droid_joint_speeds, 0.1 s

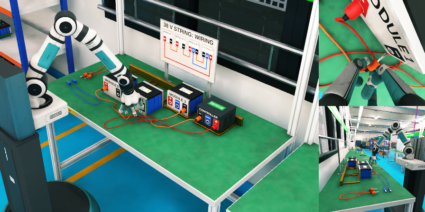R joints 35 24 121 21 24 39, 490 -250 51, 25 0 -97, -3 -100 -1, 18, tips 0 -13 150, -18 8 92, 10 16 146, -9 17 146, -26 -8 108. Torso joints 632. Base. Camera -843 -1760 1394, 60 59 -54, 71 -71 1

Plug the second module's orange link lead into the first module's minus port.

[-0.04, 0.00, -0.03, -0.07, 0.00, 0.19, 0.98, 0.000, 0.000, 0.000, 0.000, 0.000, 0.000, 0.000, 0.000, 0.000, 0.000, 0.000, 0.000, 0.000, 0.000, 0.000, 0.000, 0.000, 0.000, 0.00]
